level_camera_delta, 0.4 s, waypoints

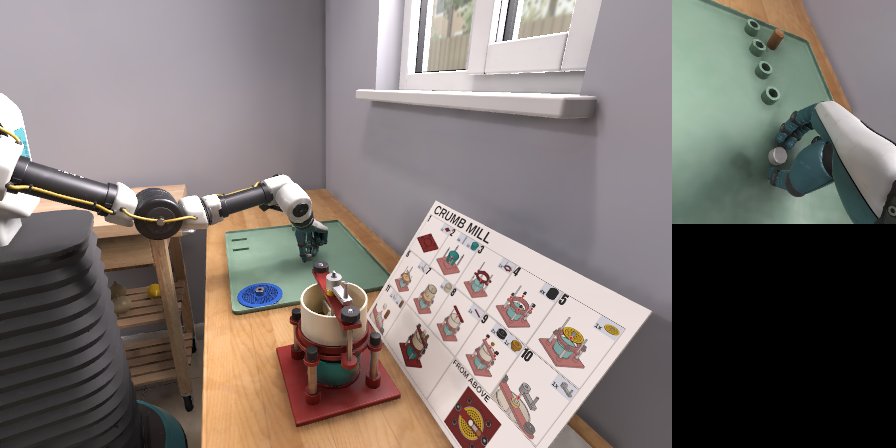R -80 468 963, -1 100 0, 37 0 93, 31, tips 15 24 125, 24 70 125, 6 70 126, -10 40 66, -22 39 60. Base. Camera 490, 0 36 93, 100 -1 0

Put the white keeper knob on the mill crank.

R501502500500500500494t500506500i500495501m500493500r500500500l500500500 B500500500
